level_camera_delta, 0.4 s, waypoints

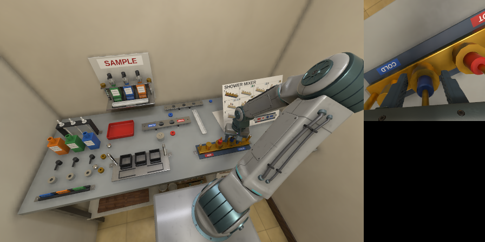R 283 671 439, 0 100 0, -98 0 20, 52. Base. Head -12 49. Camera 736, 0 75 66, 100 0 0

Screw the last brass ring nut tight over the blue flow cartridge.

R499500500500500500481 B500500500
